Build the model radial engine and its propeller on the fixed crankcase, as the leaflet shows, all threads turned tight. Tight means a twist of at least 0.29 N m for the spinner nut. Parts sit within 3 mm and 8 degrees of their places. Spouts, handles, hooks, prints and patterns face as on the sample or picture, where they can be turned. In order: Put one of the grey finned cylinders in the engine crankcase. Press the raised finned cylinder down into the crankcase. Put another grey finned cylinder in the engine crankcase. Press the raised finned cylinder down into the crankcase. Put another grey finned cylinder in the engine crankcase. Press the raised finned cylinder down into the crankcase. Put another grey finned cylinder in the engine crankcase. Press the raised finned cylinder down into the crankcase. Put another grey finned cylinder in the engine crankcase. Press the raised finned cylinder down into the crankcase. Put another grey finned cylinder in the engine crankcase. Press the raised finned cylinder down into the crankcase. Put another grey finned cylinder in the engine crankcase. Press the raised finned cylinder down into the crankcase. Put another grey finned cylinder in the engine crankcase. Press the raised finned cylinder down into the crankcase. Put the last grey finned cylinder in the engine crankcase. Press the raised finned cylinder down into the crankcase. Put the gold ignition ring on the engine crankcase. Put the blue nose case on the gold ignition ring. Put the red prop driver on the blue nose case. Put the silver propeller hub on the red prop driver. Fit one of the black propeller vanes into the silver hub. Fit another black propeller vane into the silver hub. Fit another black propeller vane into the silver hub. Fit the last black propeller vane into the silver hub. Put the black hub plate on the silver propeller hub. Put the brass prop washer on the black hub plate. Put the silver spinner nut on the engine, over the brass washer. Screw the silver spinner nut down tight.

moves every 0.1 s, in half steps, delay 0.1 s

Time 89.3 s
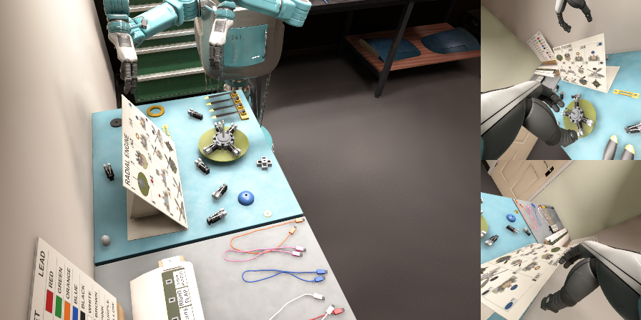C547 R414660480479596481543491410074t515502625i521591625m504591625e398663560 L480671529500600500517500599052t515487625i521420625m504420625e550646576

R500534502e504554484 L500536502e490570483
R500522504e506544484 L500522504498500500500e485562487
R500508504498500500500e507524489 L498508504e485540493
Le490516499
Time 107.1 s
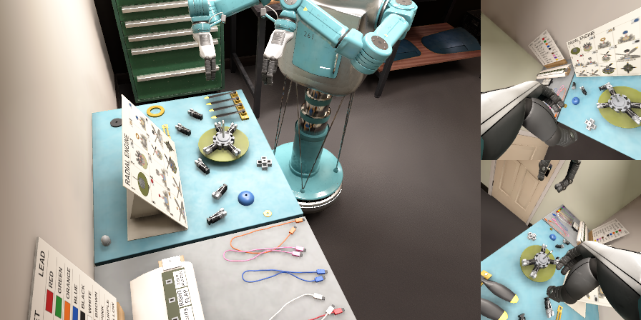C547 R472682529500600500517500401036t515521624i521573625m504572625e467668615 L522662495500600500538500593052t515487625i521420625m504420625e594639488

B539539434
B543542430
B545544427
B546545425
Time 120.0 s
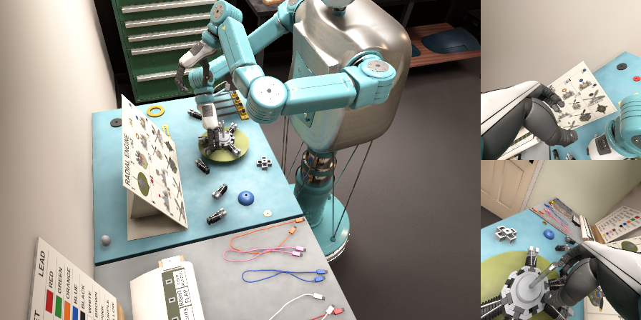C547 R478723484509599495510494401053t515512625i521581625m504580625e499690574 L465662483500600500588500547052t515487625i521420625m504420625e515639432

Rt501503500
hold
R502510502
R502516502
R502522502t502503500
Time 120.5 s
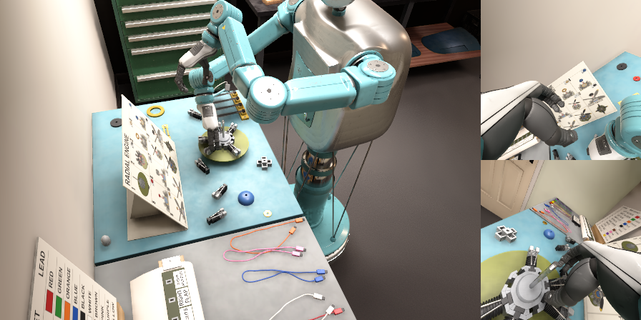C547 R478723485509599495510494401053t515513624i521581625m504580625e499690574 L465662483500600500588500547052t515487625i521420625m504420625e515639432

R502526502
R502524502
R502524502
hold
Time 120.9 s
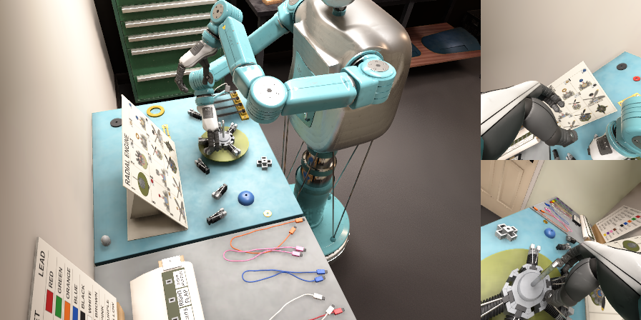C547 R478725485509599495510494401052t515513624i521581625m504580625e499690574 L465662483500600500588500547052t515487625i521420625m504420625e515639432

hold
R502520502
R502506504t500505500i500495500m500495500
R499488506
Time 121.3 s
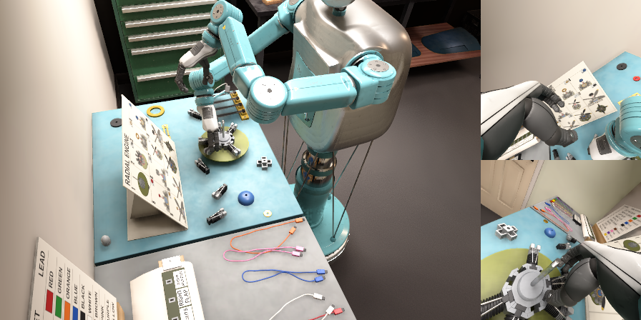C547 R478725485509600496510495401051t516514624i521580625m504580625e499690573 L465662483500600500588500547052t515487625i521420625m504420625e515639432

R494474516496502498500i500495500
R487466529498504500500t500504500i500495500m500496500
R479474554500510502500t499500500i500499500m500500501
R471484576500520502500t500509499i500494499m500497500
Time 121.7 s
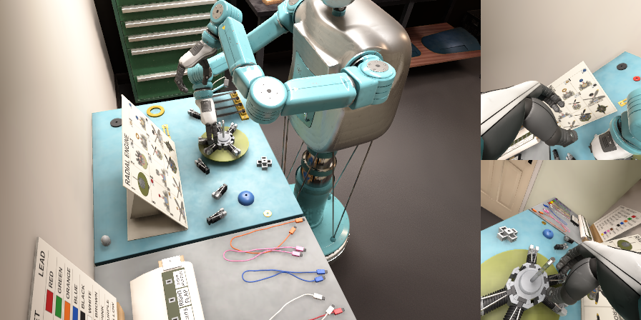C547 R476720489509599494508494401040t516519624i521574625m504574625e498689576 L465662483500600500588500547052t515487625i521420625m504420625e515639432

R467496591502532502500t500501500i500499500m500499500
R467500597506540505500t500506499i500495499m500497499
R465506597506542505500t500498500i500501500m500499500
R465508597506544505500
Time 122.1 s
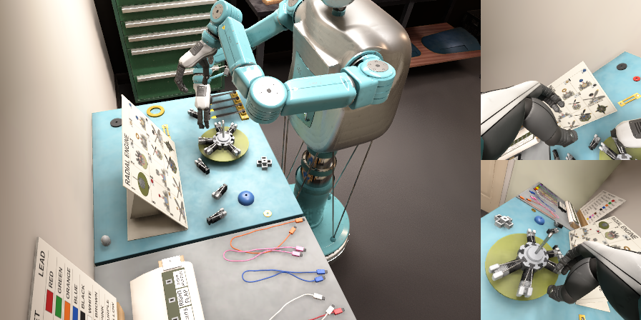C547 R469719509505600495484496401033t515524624i521570625m504572625e502688593 L465662483500600500588500547052t515487625i521420625m504420625e515639432

R465512597508544505500t500497501
R465516595508542505500
R467522589506534503500m500501500
R470526580504524502500
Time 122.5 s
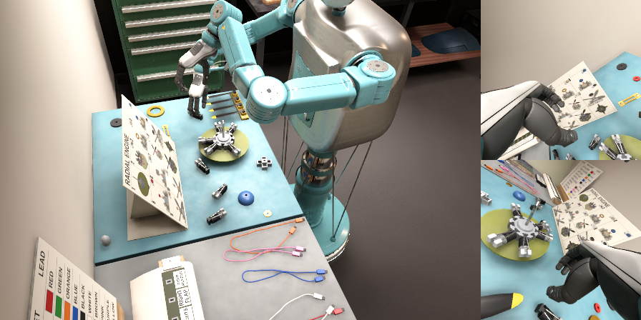C547 R461721529501600498454499411036t515521624i521572625m504572625e510685609 L465662483500600500588500547052t515487625i521420625m504420625e515639432

R479528556502512500500
R487526531502504500500
R495516514
hold
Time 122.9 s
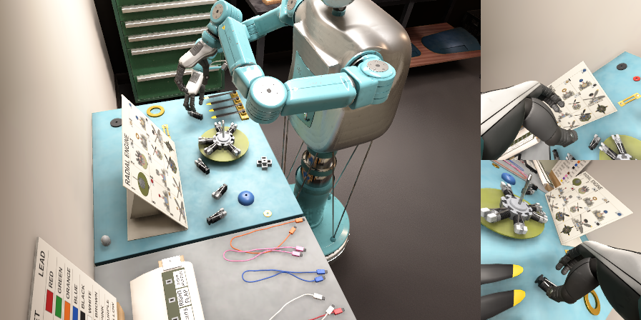C547 R457727540500600500447500415037t515521624i521572625m504573625e514683615 L465662483500600500588500547052t515487625i521420625m504420625e515639432

hold
hold
R500514498
R498530498
R500540498
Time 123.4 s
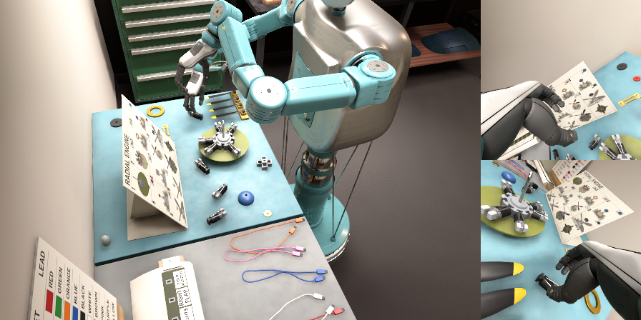C547 R457728540500600500447500415037t515521624i521572625m504573625e515684616 L465662483500600500588500547052t515487625i521420625m504420625e515639432

R500542500
R500536500
R500526500
R500514498
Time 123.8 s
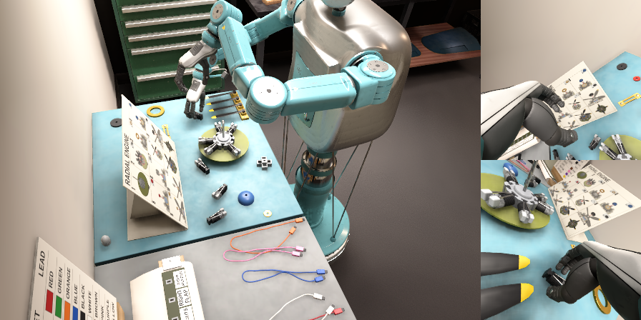C547 R457736540500600500447500415037t515521624i521572625m504573625e516686614 L465662483500600500588500547052t515487625i521420625m504420625e515639432

hold
hold
hold
Rt500505500i500496500m500495500
hold
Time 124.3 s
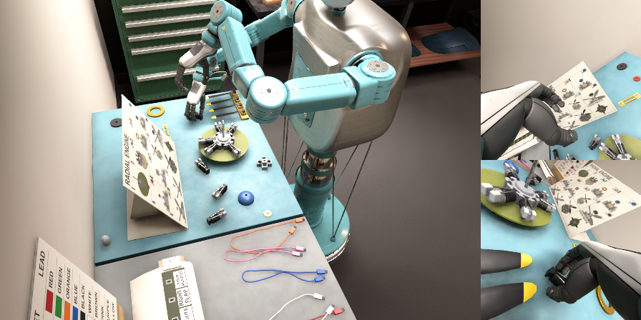C547 R457738539500600500447500415036t515521624i521572625m504573625e516687614 L465662483500600500588500547052t515487625i521420625m504420625e515639432

Rt500505500m500495500
Rt500505500i500496500m500495500
Rm500495500
Rt500504500i500496500m500495500
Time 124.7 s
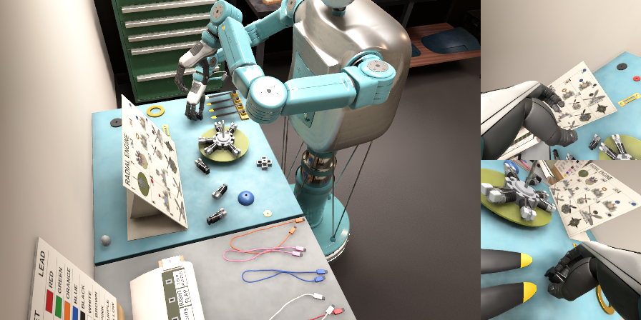C547 R457738539500600500447500415024t515527624i521567625m504566625e516687614 L465662483500600500588500547052t515487625i521420625m504420625e515639432

Rt499500500i500496500m500498500
Rm500501500
Rt500510498i500496499m500497499
Rt502521494i499491497m501493498
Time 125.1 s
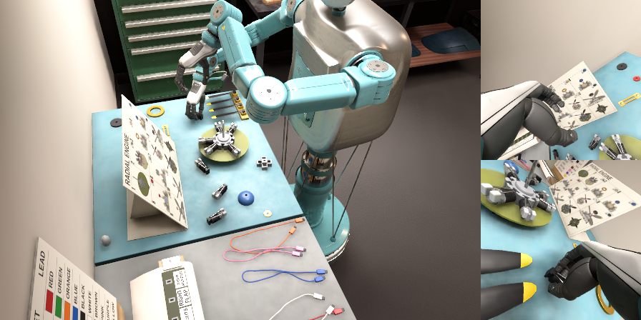C547 R457738539500600500447500415022t515527625i521563625m504564626e516687614 L465662483500600500588500547052t515487625i521420625m504420625e515639432

Rt503528490i499486495m501490496
Rt503525490
R500490500t503525491i499484495m500489496
R500472500i499484494
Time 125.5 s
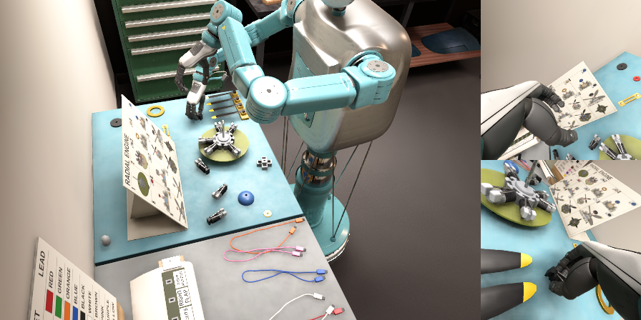C547 R457738539500600500447500415018t515531624i521564625m504564626e516687614 L465662483500600500588500547052t515487625i521420625m504420625e515639432

R503458494
R510452479
R520452454
R533452425500502500500
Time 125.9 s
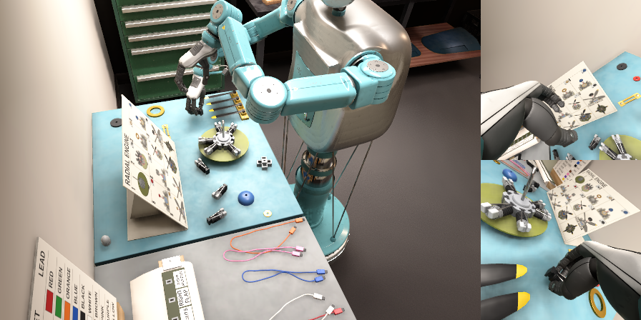C547 R458729537500600500447500415018t516530624i521563625m504563626e515685614 L465662483500600500588500547052t515487625i521420625m504420625e515639432

R543458404
R546466392500504500500
R546476394500504500500
R546486400500504500500
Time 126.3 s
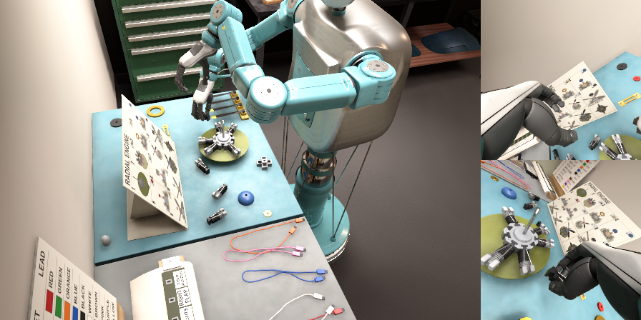C547 R467721516500600500446500416018t516530624i521563625m504563626e510690602 L465662483500600500588500547052t515487625i521420625m504420625e515639432

R538498421
R523512448
R512516475498500500500
R505510490
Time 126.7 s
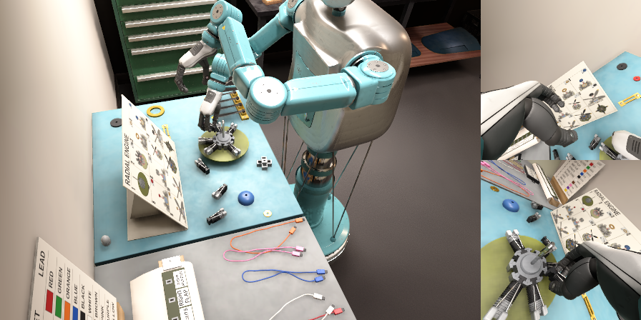C547 R474721501500600500444500417018t516530624i521563625m504563626e508695588 L465662483500600500588500547052t515487625i521420625m504420625e515639432

hold
hold
hold
R500504502500496502500
R502510502500494502500
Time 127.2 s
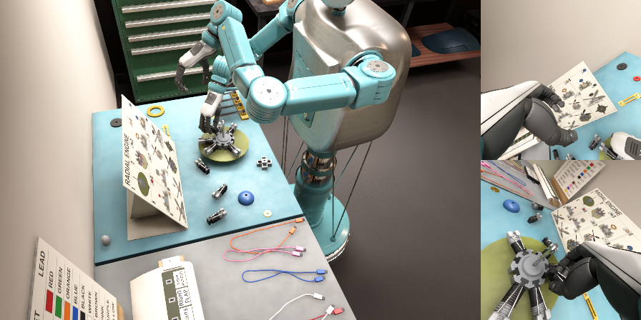C547 R474722501500600500444499417018t516530624i521563625m504563626e508696587 L465662483500600500588500547052t515487625i521420625m504420625e515639432

R502512502500494502500
R500510500
R500508498
R500506498502500502500
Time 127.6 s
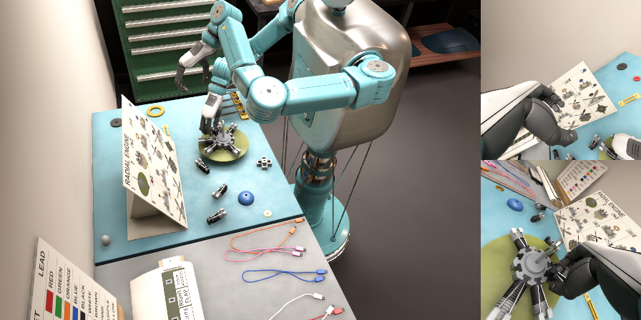C547 R474724501499600499447499415018t516530624i521563625m504563626e509696588 L465662483500600500588500547052t515487625i521420625m504420625e515639432

R502504500502500504500
R504504502503500506500
R502504502505500507500
R500506500505500507500
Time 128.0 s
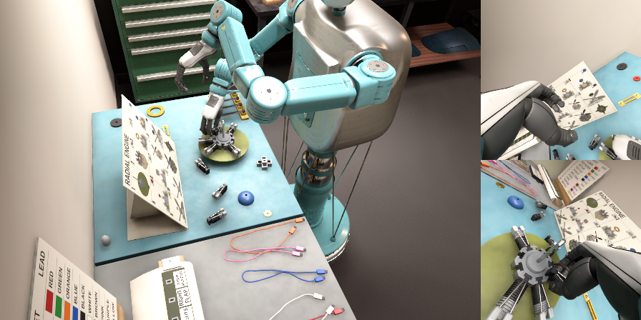C547 R475725501495600501447498415018t516530624i521563625m504563626e509697588 L465662483500600500588500547052t515487625i521420625m504420625e515639432

R500506498505500507500
R502506498503500506500
R500506498504500504500
hold
